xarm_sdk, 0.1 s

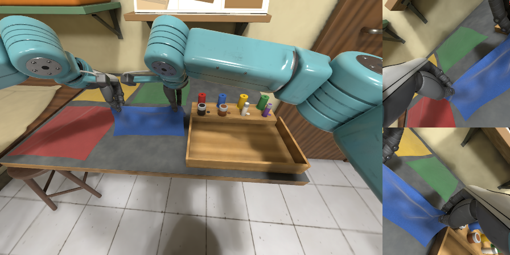R 602 82 91, 1 0 -100, 100 7 1, 0, tips 15 40 124, 21 53 125, 4 53 123. L 589 268 91, 0 0 -100, -100 -7 0, 0, tips 16 -39 125, 21 -54 125, 4 -53 124. Base. Head 4 46. Camera 259 6 353, 69 5 -72, 7 -100 0
right.set_servo_cartesian([601.7, 82.4, 90.8, 179.7, 0.0, 93.8])
right.set_gripper_position(0)
right.move_thumb(15.1, 39.7, 124.4)
right.move_index(20.9, 53.3, 124.6)
right.move_middle(4.0, 52.5, 123.4)
left.set_servo_cartesian([589.4, 267.8, 90.6, -179.7, 0.1, -86.2])
left.set_gripper_position(0)
left.move_thumb(16.3, -39.5, 124.8)
left.move_index(20.9, -53.7, 124.9)
left.move_middle(4.3, -53.0, 124.1)
base.move(0.0, 0.0, 0.0)
head.move(4.1, 46.1)

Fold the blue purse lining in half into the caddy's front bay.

right.set_servo_cartesian([599.1, 82.1, 110.4, 179.7, 0.0, 93.6])
right.move_thumb(15.4, 41.2, 123.1)
right.move_index(20.5, 51.8, 124.5)
right.move_middle(4.0, 52.3, 123.3)
left.set_servo_cartesian([588.3, 267.7, 109.9, -179.7, 0.1, -86.2])
left.move_thumb(16.4, -41.5, 124.2)
left.move_index(20.7, -52.3, 124.2)
left.move_middle(4.3, -53.3, 124.0)
base.move(0.1, 0.0, 0.0)
head.move(4.0, 46.1)
